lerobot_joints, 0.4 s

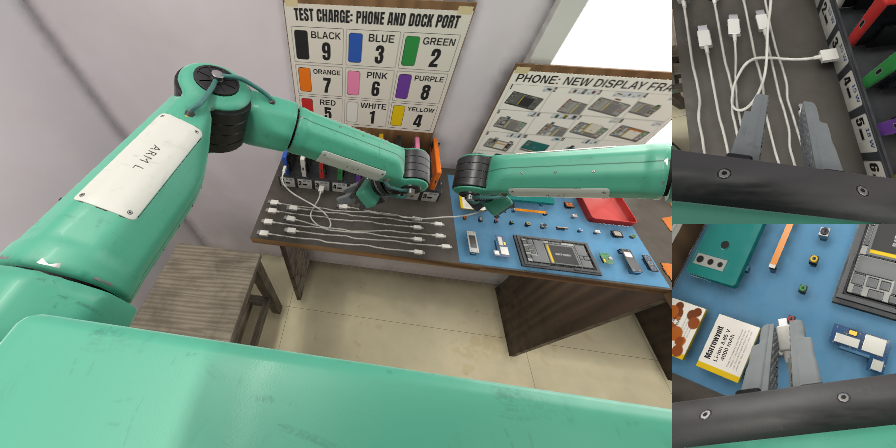R joints 97 38 -125 102 -126 89 -45, 633 -342 99, 33 -62 -71, -88 -47 -1, 11. L joints 91 1 -115 82 -107 104 -29, 606 49 103, 24 66 -71, 93 -36 -1, 27. Torso joints 650. Base. Camera 129 8 631, 58 8 -81, 14 -99 0
{"right_j1.pos": 97.3, "right_j2.pos": 38.1, "right_j3.pos": -124.8, "right_j4.pos": 102.0, "right_j5.pos": -126.3, "right_j6.pos": 88.6, "right_j7.pos": -44.7, "right_grip.pos": 10, "left_j1.pos": 91.1, "left_j2.pos": 1.4, "left_j3.pos": -115.4, "left_j4.pos": 82.3, "left_j5.pos": -107.1, "left_j6.pos": 104.2, "left_j7.pos": -29.0, "left_grip.pos": 24, "t1.pos": 649.7, "forward.pos": 0.0, "left.pos": 0.0, "turn_left.pos": 0.0}

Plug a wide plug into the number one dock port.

{"right_j1.pos": 101.2, "right_j2.pos": 44.3, "right_j3.pos": -125.7, "right_j4.pos": 105.9, "right_j5.pos": -126.9, "right_j6.pos": 88.6, "right_j7.pos": -48.3, "right_grip.pos": 0, "left_j1.pos": 85.5, "left_j2.pos": -6.9, "left_j3.pos": -117.1, "left_j4.pos": 68.4, "left_j5.pos": -109.0, "left_j6.pos": 101.0, "left_j7.pos": -32.3, "left_grip.pos": 24, "t1.pos": 649.8, "forward.pos": 0.2, "left.pos": -0.1, "turn_left.pos": 0.0}
